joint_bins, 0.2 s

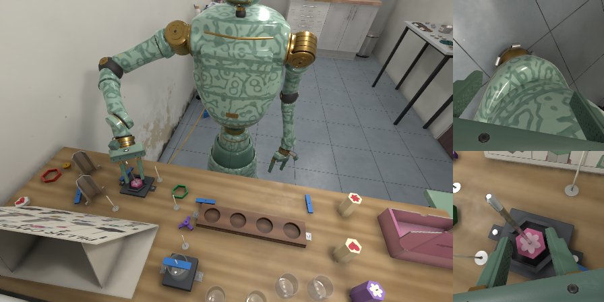R joints 52 65 -65 104 72 -45 -156, 538 -298 886, 56 32 -77, 49 -87 0, 43. L joints -26 2 16 48 109 -30 123, 39 289 473, 39 -18 -90, 61 -68 40, 110. Torso joints 337. Base. Camera 931 103 1522, -68 -11 -72, -18 98 3

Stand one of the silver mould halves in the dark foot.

132 139 130 141 136 122 131 99 128 128 128 128 128 128 128 255 128 128 128 128
